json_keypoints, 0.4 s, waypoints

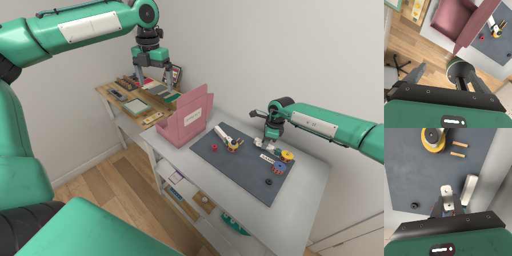R 719 -80 91, 0 0 -100, 100 4 0, 24. L 555 363 381, 0 0 -100, 0 -100 0, 110. Base. Camera 133 35 637, 68 30 -67, 40 -92 0
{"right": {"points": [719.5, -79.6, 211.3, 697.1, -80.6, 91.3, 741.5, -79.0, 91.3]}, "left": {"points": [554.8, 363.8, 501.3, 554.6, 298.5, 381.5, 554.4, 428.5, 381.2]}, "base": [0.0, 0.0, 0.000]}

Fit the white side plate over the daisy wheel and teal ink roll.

{"right": {"points": [730.8, -111.1, 212.4, 711.5, -106.0, 92.4, 749.2, -117.1, 92.3]}, "left": {"points": [554.6, 363.8, 501.2, 554.6, 298.6, 381.3, 554.4, 428.6, 381.1]}, "base": [-0.1, 0.1, 0.000]}
